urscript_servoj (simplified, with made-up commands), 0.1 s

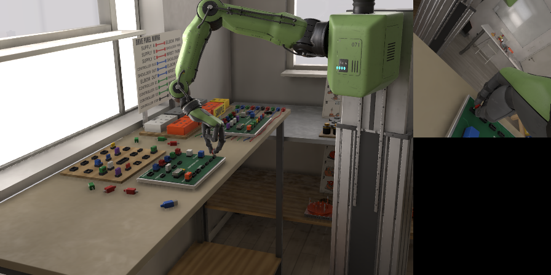R joints -55 125 95 51 24, 391 -327 47, 17 16 -97, -36 93 9, 0, tips 15 40 125, 24 56 125, 6 56 126, -10 43 56. Torso joints 736. Base. Camera 1460 661 545, -69 -66 -30, -68 73 -4
servoj([-0.9682, 2.1823, 1.6666, 0.8965, 0.4251])
rq_move(254)
set_thumb([0.015, 0.040, 0.125])
set_index([0.024, 0.056, 0.125])
set_middle([0.006, 0.056, 0.126])
set_ring([-0.010, 0.043, 0.056])
set_torso([0.736])
set_base([0.000, 0.000, 0.0000])

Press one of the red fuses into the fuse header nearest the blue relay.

servoj([-0.9711, 2.1801, 1.6722, 0.8843, 0.4205])
rq_move(255)
set_thumb([0.016, 0.058, 0.118])
set_index([0.021, 0.047, 0.122])
set_middle([0.005, 0.046, 0.121])
set_ring([-0.010, 0.042, 0.056])
set_base([0.000, 0.000, -0.0002])
